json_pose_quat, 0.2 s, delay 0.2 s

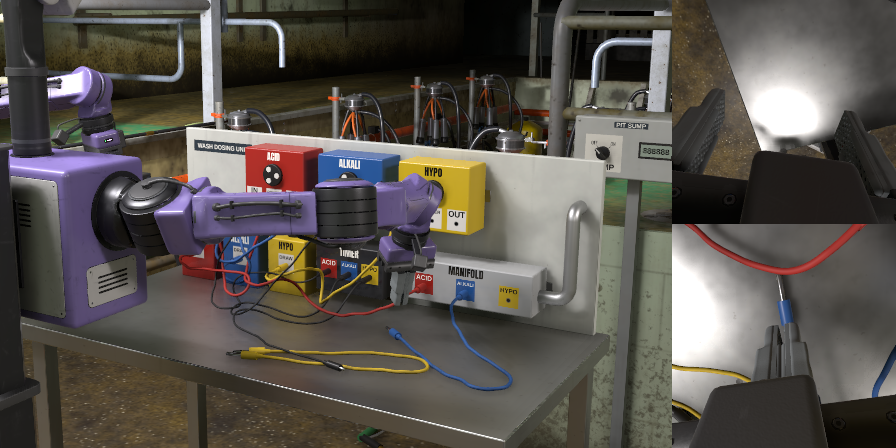R 528 -424 88, 21 25 -95, 77 -64 0, 3. L 425 197 251, 15 -8 -99, -43 -90 0, 94. Base. Camera -1008 -1205 610, 84 50 -22, 51 -86 0
{"right": {"position": [0.528, -0.424, 0.088], "rotation": [0.069, -0.893, -0.419, -0.148], "gripper": 0.003}, "left": {"position": [0.425, 0.197, 0.251], "rotation": [0.021, 0.971, -0.221, 0.084], "gripper": 0.094}, "base": [0.000, 0.000, 0.000]}

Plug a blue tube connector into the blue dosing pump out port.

{"right": {"position": [0.534, -0.415, 0.040], "rotation": [0.127, -0.864, -0.408, -0.266], "gripper": 0.034}}
